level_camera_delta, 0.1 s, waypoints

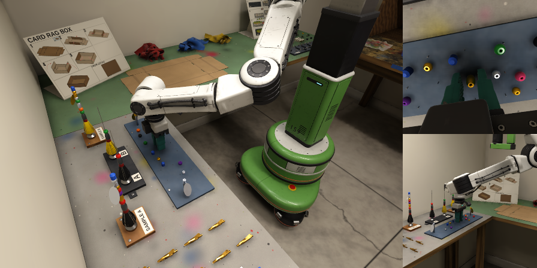R -153 600 641, 0 100 0, -54 0 84, 24. Base. Camera 1447, 0 65 76, 100 0 0

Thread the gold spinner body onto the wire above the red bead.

R499499500501500500477 B501500500
